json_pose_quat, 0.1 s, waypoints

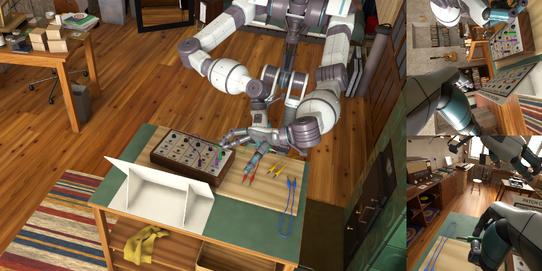R 749 83 1037, 2 37 -93, 100 -2 2, 0, tips 24 43 133, 28 69 135, 9 56 79. L 993 12 1184, 66 -53 -53, 63 78 1, 119, tips 21 14 152, 30 -130 154, 6 -130 154. Base. Camera 1869 211 2044, -71 -26 -66, -38 92 4
{"right": {"position": [0.749, 0.083, 1.037], "rotation": [0.127, -0.699, -0.689, -0.142], "gripper": 0.000, "thumb": [0.024, 0.043, 0.133], "index": [0.028, 0.069, 0.135], "middle": [0.009, 0.056, 0.079]}, "left": {"position": [0.993, 0.012, 1.184], "rotation": [0.460, 0.293, 0.823, -0.160], "gripper": 0.119, "thumb": [0.021, 0.014, 0.152], "index": [0.030, -0.130, 0.154], "middle": [0.006, -0.130, 0.154]}, "base": [0.000, 0.000, 0.000]}

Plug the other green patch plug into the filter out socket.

{"right": {"position": [0.751, 0.040, 1.057], "rotation": [0.086, -0.630, -0.767, -0.078], "gripper": 0.001, "thumb": [0.027, 0.064, 0.122], "index": [0.031, 0.050, 0.123]}, "left": {"position": [0.993, 0.013, 1.184], "rotation": [0.461, 0.289, 0.823, -0.162]}}
